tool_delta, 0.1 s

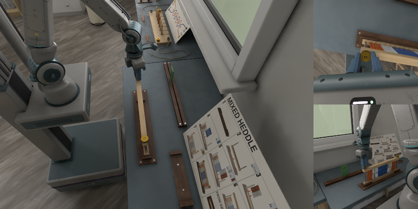R -99 634 663, 0 100 0, 41 0 -91, 25. Camera 790, -1 79 61, 100 1 0

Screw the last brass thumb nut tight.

R501499500501501506490
